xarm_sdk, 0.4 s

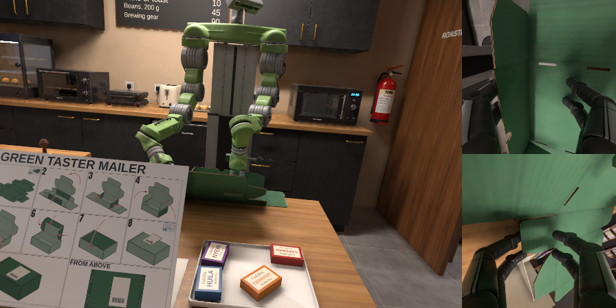R 664 -151 821, 56 54 -63, -36 84 41, 44, tips 19 -30 147, 18 30 146, -18 30 147, -18 -30 147. L 514 72 810, -24 -1 -97, 97 1 -24, 85, tips 18 51 146, 18 -50 147, -18 -50 147, -18 50 146. Base. Camera 1579 86 1243, -96 -4 -28, -6 100 8
right.set_servo_cartesian([663.8, -151.2, 820.6, 147.3, 41.4, 180.0])
right.set_gripper_position(294)
right.move_thumb(18.5, -30.0, 146.6)
right.move_index(18.4, 29.6, 146.4)
right.move_middle(-18.4, 29.7, 146.8)
right.move_ring(-18.4, -29.7, 146.7)
left.set_servo_cartesian([514.2, 72.1, 809.5, -165.8, 0.3, 90.7])
left.set_gripper_position(575)
left.move_thumb(18.3, 51.2, 146.4)
left.move_index(18.4, -50.2, 146.6)
left.move_middle(-18.4, -50.3, 146.6)
left.move_ring(-18.4, 50.0, 146.5)
base.move(0.0, 0.0, 0.0)

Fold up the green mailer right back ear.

right.set_servo_cartesian([619.3, -117.2, 851.2, 150.1, 37.2, 179.6])
right.set_gripper_position(295)
right.move_thumb(18.5, -30.0, 146.7)
right.move_index(18.4, 29.9, 146.4)
right.move_middle(-18.4, 30.0, 146.9)
right.move_ring(-18.4, -30.0, 146.7)
left.set_servo_cartesian([508.0, 73.2, 798.2, -163.3, 0.2, 90.6])
left.set_gripper_position(567)
left.move_thumb(19.3, 50.2, 146.4)
left.move_index(18.4, -49.8, 146.7)
left.move_middle(-18.4, -49.8, 146.8)
left.move_ring(-18.4, 52.1, 148.4)
